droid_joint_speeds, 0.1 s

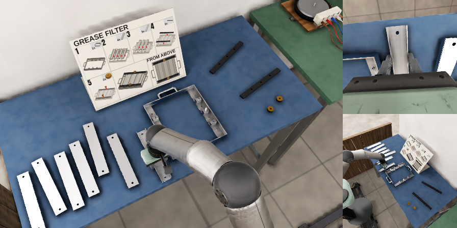R joints -5 40 5 94 -4 46 11, 593 84 14, 0 0 -100, -1 100 0, 39. Torso joints 505. Base. Camera 198 268 1113, 44 -25 -86, -45 -89 3

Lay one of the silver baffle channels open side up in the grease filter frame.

[-0.01, -0.13, -0.01, -0.03, 0.03, 0.15, 0.06, 1.00, 0.000, 0.000, 0.000, 0.00]
